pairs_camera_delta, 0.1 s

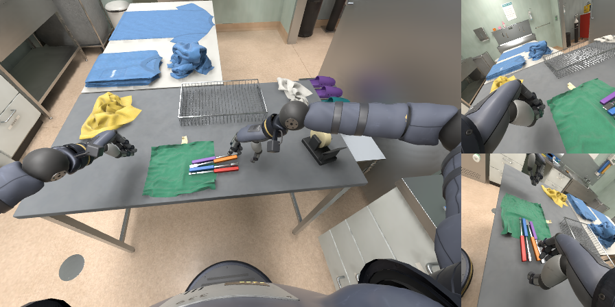R 47 9 642, -5 66 75, -91 -34 24, 51, tips 15 19 124, 21 100 126, 4 70 125, -13 73 122, -28 90 109. L -318 -6 620, 35 35 87, 10 91 -40, 0, tips 14 -43 123, 22 -52 126, 4 -50 125, -13 -51 122, -27 -53 109. Base. Head -6 54. Camera 1438, 0 -58 -81

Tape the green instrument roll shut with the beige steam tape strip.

R: position x=+1 y=+5 z=+4 rotation rx=+0.0 ry=-3.8 rz=-5.9 grip=-2 index index_x=+0 index_y=+4 index_z=-2 middle middle_x=+0 middle_y=-4 middle_z=+0 ring ring_x=+0 ring_y=-5 ring_z=+0 little little_x=+0 little_y=+0 little_z=+0 | L: position x=+0 y=+0 z=+0 thumb thumb_x=+0 thumb_y=-1 thumb_z=+0 index index_x=+0 index_y=+3 index_z=-1 middle middle_x=+0 middle_y=+0 middle_z=+0 ring ring_x=+0 ring_y=+0 ring_z=+0 little little_x=+0 little_y=+0 little_z=+0 | base forward=+0 left=+0 turn_left=+0.0 | head pan=-0.2 tilt=+0.0
